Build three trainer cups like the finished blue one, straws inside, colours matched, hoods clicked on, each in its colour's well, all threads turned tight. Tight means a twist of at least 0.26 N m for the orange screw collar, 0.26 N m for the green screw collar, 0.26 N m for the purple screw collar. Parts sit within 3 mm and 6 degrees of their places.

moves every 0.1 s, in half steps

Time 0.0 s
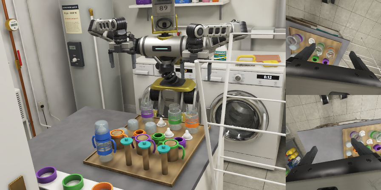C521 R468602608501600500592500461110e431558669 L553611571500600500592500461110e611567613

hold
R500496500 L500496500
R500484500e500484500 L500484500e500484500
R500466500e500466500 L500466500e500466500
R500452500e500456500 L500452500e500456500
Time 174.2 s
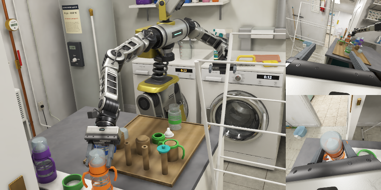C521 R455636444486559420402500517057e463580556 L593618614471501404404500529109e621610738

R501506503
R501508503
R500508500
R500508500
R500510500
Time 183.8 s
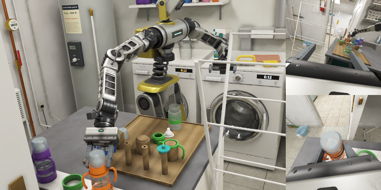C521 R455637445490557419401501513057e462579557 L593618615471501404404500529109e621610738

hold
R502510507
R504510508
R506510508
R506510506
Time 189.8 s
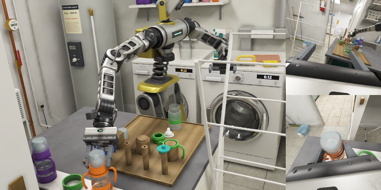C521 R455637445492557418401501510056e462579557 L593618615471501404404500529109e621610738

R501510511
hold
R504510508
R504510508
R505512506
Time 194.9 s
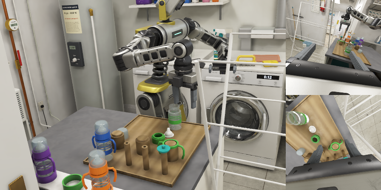C521 R532616508501600500570499429071e476578551 L593618615471501404404500529109e621610738

B500500476
R496500499 B500500458
B500500445
R496500501 L498500499 B500500437
L498500499 B500500436
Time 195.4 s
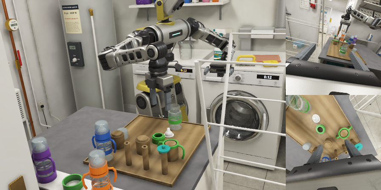C521 R505616509502600500558499418071e456577559 L583618603456501410410500544109e630610721

B500500441
B500500453
B500500469
R503500499 L502500501 B500500487
R504500499 L504500501
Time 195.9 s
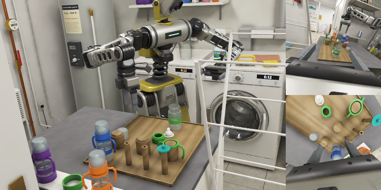C521 R480616513502600500545499411071e440577570 L571618595443501418418500557109e635610704

R504500499
hold
hold
hold
R518512491
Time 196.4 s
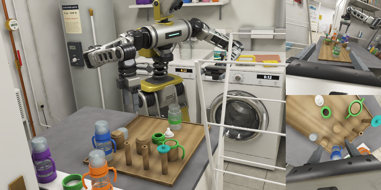C521 R481616512502600500545499411071e440578570 L572618595444501417417500556109e635610704

R539528481502500501503
R559546470
R574554462499502502500
R584562459
R589564456497500501503
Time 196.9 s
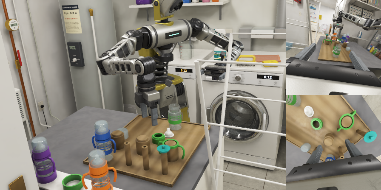C521 R500630503501600501544500410077e456583562 L572618595444501417417500556109e635610704

R584562457
R577556461
R559542470497502501500
R542528479
R521514488
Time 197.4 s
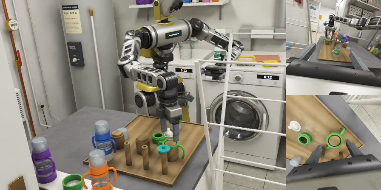C521 R517642495500600500544500410077e479587558 L572618595444501417417500556109e635610704

hold
R499500497500500500500
hold
hold
hold
hold
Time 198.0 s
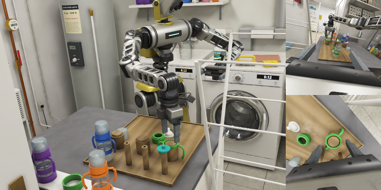C521 R517642495500600500544500410077e481587558 L572618595444501417417500556109e635610704

R500516500
R498532499
R498538499
R500530500
R500518500
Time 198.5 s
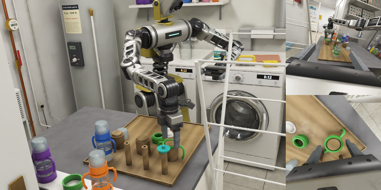C521 R516649495500600500544500410077e482589558 L572618595444501417417500556109e635610704

R501506498498500499500
hold
hold
hold
R500500500500500500460
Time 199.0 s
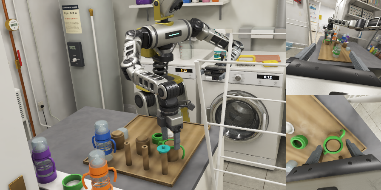C521 R517650495500600500544500410077e482590558 L572618595444501417417500556109e635610704

R500500500500500500460
R500500500500500500460
R500500500500500500490
R500500500500500500490
R500500500500500500490
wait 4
R500480506
R501460517502498501500
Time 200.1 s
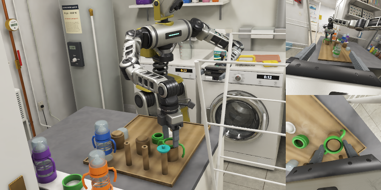C521 R517647496500600500544500410060e481589558 L572618595444501417417500556109e635610704

R505456544502494501500
R512464571500490500500
R513470592500486500500
R516470603503484499500
R518472610504484499500
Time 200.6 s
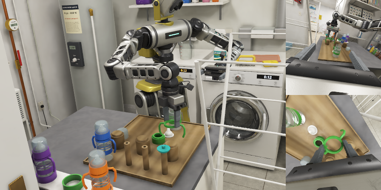C521 R520637517500600499554499416060e464589561 L572618595444501417417500556109e635610704

R518474612504484501500
R518474612502484501500
R518474610503484499500
R516484605503484499500
R516496597502486501500
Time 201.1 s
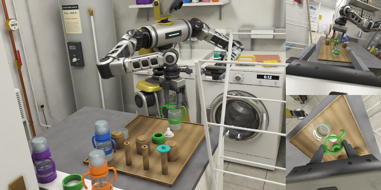C521 R524631546500600500566500425060e455588563 L572618595444501417417500556109e635610704

R514502578502490501500
R510504555502492501500
R505504531
hold
R501502503
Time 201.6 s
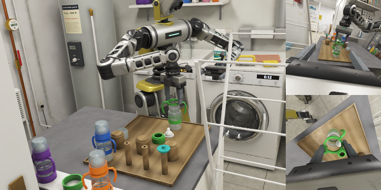C521 R526632556500600500569500428060e455589564 L572618595444501417417500556109e635610704

hold
hold
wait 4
R500500500501498498500
R501504498
R503510499
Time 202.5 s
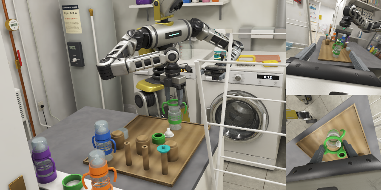C521 R526633556500600501570500428060e455589564 L572618595444501417417500556109e635610704

R502512501498500499500
R502510501
R500510500
R500512500
R500512500
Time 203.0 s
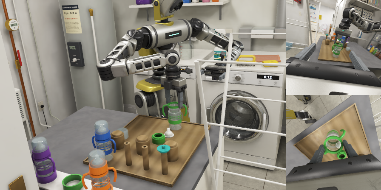C521 R526636556501600500570499428060e455590564 L572618595444501417417500556109e635610704

R500510500
R500510500
R500510500
R500512500
R500512500
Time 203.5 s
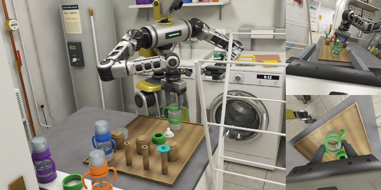C521 R526639556501600500570499428060e455591564 L572618595444501417417500556109e635610704

R500510500
R500510500
R500510500
R500510500
hold
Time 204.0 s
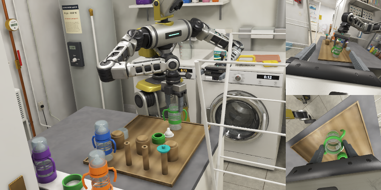C521 R526641556501600500570499428060e454592565 L572618595444501417417500556109e635610704

hold
R500500500
hold
hold
hold
hold
hold
R500500500500500500518
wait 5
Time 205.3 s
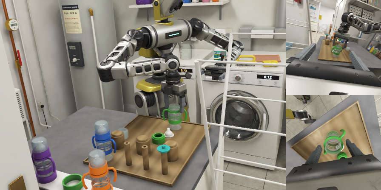C521 R526641556501600500570499428078e454592565 L572618595444501417417500556109e635610704

R499476496502502501500
R498450485503508499493
R491444453506530494500
R483452419510552488490
R481472392509566484500
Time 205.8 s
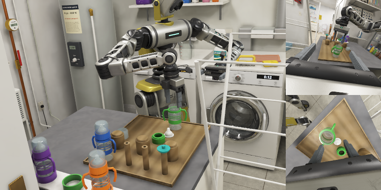C521 R524631547505600504553500415064e453588564 L572618595444501417417500556109e635610704

R481490379508574481493
R478500374505576478500
R478500370501576477492
R476500367496578478500
R476500367494578477493
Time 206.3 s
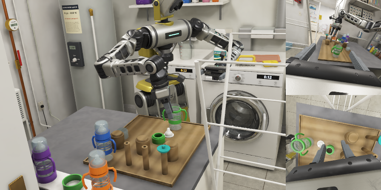C521 R519629516525597499493501400049e453588564 L572618595444501417417500556109e635610704

R475500365492578479500
R475498365487578481493
R475498371484574483500
R476498382483568486497
R479500406486554491500
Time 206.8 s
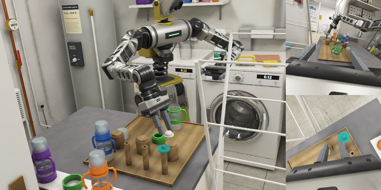C521 R512629478531589467426501433032e463588561 L572618595444501417417500556109e635610704

R487500435489536495500
R494500465492518498500
hold
hold
R500500500
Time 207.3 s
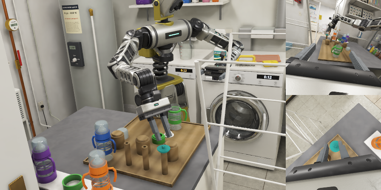C521 R510629469527587458416500446032e469587559 L572618595444501417417500556109e635610704

hold
hold
hold
R498518499500502500500
R496534499
R496540499500502500500
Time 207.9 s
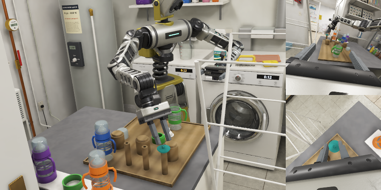C521 R509633469526587458415500447032e469589559 L572618595444501417417500556109e635610704

R498532499
R499520502
hold
hold
hold
R500500500500500500468
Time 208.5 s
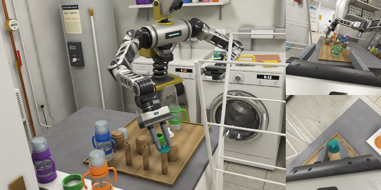C521 R509637469526587457415500448032e469591560 L572618595444501417417500556109e635610704

hold
hold
hold
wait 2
R500478500
R500450500
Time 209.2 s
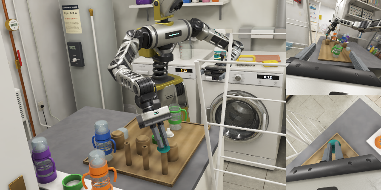C521 R509636469526587457415500448011e468590560 L572618595444501417417500556109e635610704

R500420500
R500402500
R498388499
R500390506500498500500
R506424542500484500500
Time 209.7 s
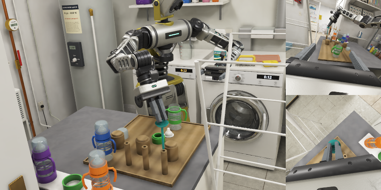C521 R509612469526587457415500447011e468580558 L572618595444501417417500556109e635610704

R511464581500470500500
R511492606501462498500
R513502619503458499500
R515504626502456501500
R515504626502454501500
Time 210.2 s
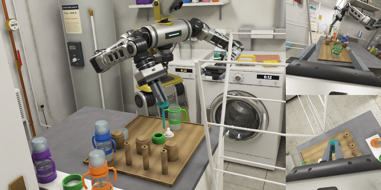C521 R512605497539586467437499422011e447581566 L572618595444501417417500556109e635610704

R513504628503454499500
R513504626503454499500
R513504621502456501500
R512504610502460501500
R510502589503468499500
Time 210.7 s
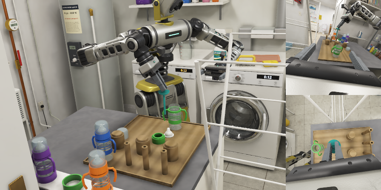C521 R515605529548587485472499404011e432575577 L572618595444501417417500556109e635610704

R507502565503476499500
R504502535
R502502513
R499500502502498501500
hold
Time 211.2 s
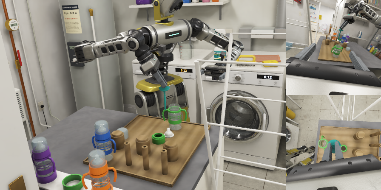C521 R516605538549587491483500402011e429573579 L572618595444501417417500556109e635610704

hold
hold
hold
R513502519498500499500
R526502539
R533502556
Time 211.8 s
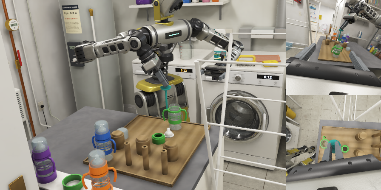C521 R519606542549587491483499401011e429573579 L572618595444501417417500556109e635610704

R539502564
R539514562
R533528554
R519552533
R507572511
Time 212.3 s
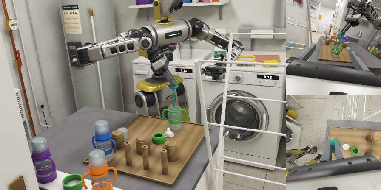C521 R527612556549587491483499401011e431576577 L572618595444501417417500556109e635610704

R502580501
R500578500
R500564500
R498548499
R498534499
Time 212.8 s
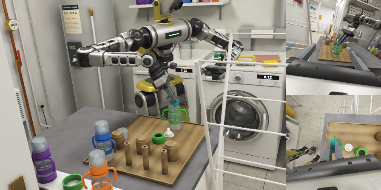C521 R527630556549587491483500401011e431578578 L572618595444501417417500556109e635610704

R500526500
R500514500
hold
hold
R500502500500502500521
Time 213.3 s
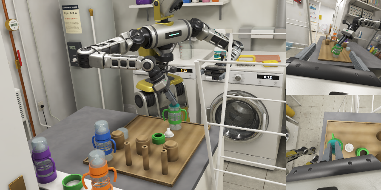C521 R527634556550586491483500401011e431579578 L572618595444501417417500556109e635610704

hold
hold
hold
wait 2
R497478495500492506500
R493460487502482513500
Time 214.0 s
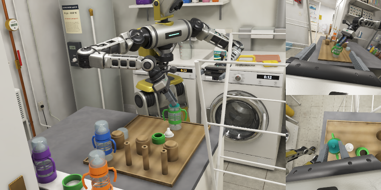C521 R527632556548587492484499401032e431579578 L572618595444501417417500556109e635610704

R481468473502462528500
R471490460499440544500e560534454
R467522452495432549500
R469550451490436545500
R474576461489450536500
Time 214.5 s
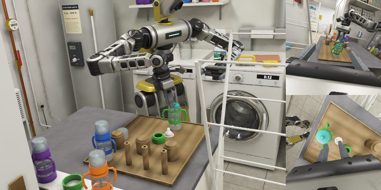C521 R520633545516599505533499406032e445587568 L572618595444501417417500556109e635610704

R480586471490464526500
R486576479492474519500
R492554485493482510500
R496528492496492505500
hold
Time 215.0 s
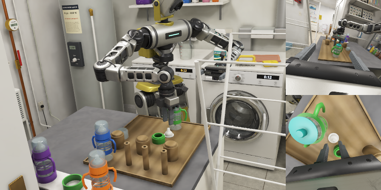C521 R517649540500600501553501415032e450592567 L572618595444501417417500556109e635610704

hold
R500500500498500499500
hold
hold
hold
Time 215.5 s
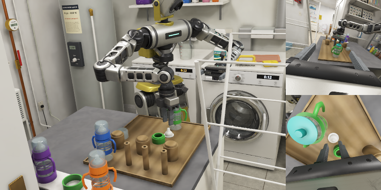C521 R517650540500600500553500415032e450592567 L572618595444501417417500556109e635610704

R500518500
R501536498
R501542498
R500536500
R501520503
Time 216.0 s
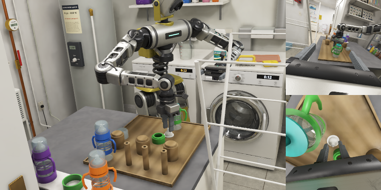C521 R517658540500600500553500415032e451595567 L572618595444501417417500556109e635610704

hold
R500500500500502500500
R500500500500502500468
hold
hold
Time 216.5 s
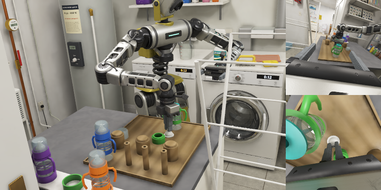C521 R517658540500600500553500415011e451595567 L572618595444501417417500556109e635610704

hold
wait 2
R500478500
R501452498
R499426497
R498408499
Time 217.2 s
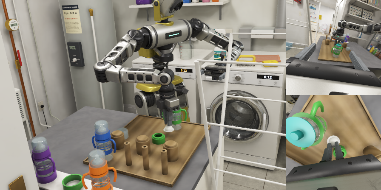C521 R517649540500600500553500415011e450592567 L572618595444501417417500556109e635610704

R500394500
R501392503502496501500
R511406520502474501500
R520428538502450501500
R530460553500430500500
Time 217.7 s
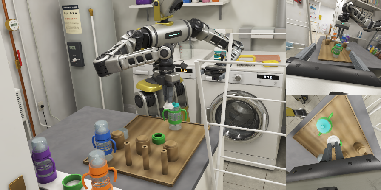C521 R519623544500600500568500426011e452586564 L572618595444501417417500556109e635610704

R532486558500422500500
R530498553500430500500
R522500543502446501500
R511500524502470501500
R504500508
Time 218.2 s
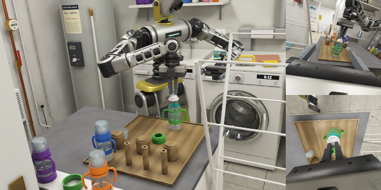C521 R526621556500600500596500472011e457587562 L572618595444501417417500556109e635610704

hold
R501500498501500498500
hold
hold
hold
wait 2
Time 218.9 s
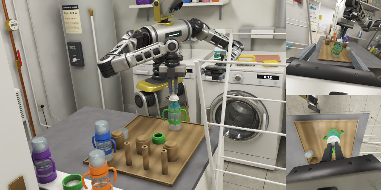C521 R526621556501600501596500473011e457587562 L572618595444501417417500556109e635610704

R499518502
R501534504499502502500
R501536503
R502528501500500500500
R500516500
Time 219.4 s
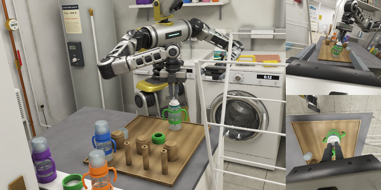C521 R526628557500600501596501472011e456589563 L572618595444501417417500556109e635610704

hold
hold
R500500500500500500520
hold
hold
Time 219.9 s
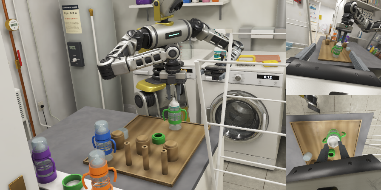C521 R526629556500600501596500472031e456589563 L572618595444501417417500556109e635610704

hold
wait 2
R498480499
R495464494500498500510
R481476473498488499500
R463506451500478500510
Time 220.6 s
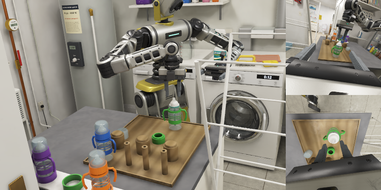C521 R524624554500600500597500476041e455587563 L572618595444501417417500556109e635610704

R454540438500474500500
R454566438500474500509
R454576440500474500500
R454576440500474500508
R459570443498474499500
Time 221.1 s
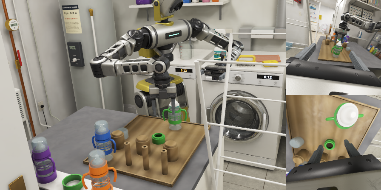C521 R512640537500600501600500500068e447588567 L572618595444501417417500556109e635610704

R463562451498478499504
R472546462498484499500
R481532473500488500500
R491518487
hold
